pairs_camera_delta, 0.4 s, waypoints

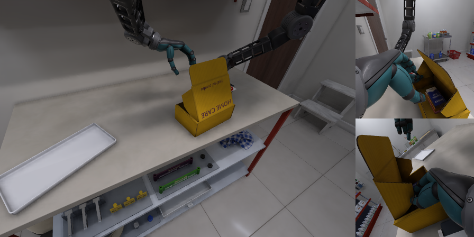R 195 -129 766, 22 86 -46, -97 15 -17, 0, tips 15 43 123, 22 54 126, 5 49 123, -11 46 120. L 30 -211 648, 46 83 32, -81 54 -22, 70, tips 15 -4 124, 21 -89 125, 4 -90 126, -12 -89 122. Base. Camera 1359, 5 -75 -66

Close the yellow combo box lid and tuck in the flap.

R: position x=-1 y=+0 z=+0 rotation rx=-0.1 ry=+0.0 rz=+0.2 thumb thumb_x=+3 thumb_y=+21 thumb_z=-9 index index_x=-2 index_y=-19 index_z=-9 middle middle_x=+0 middle_y=-2 middle_z=-2 ring ring_x=+0 ring_y=+1 ring_z=+0 | L: position x=+23 y=-26 z=+5 rotation rx=+8.2 ry=+12.9 rz=+8.6 grip=+1 thumb thumb_x=+0 thumb_y=+1 thumb_z=+0 index index_x=+0 index_y=+0 index_z=+0 middle middle_x=+0 middle_y=+0 middle_z=+0 ring ring_x=+0 ring_y=+0 ring_z=+0 | base forward=+0 left=+0 turn_left=+0.0
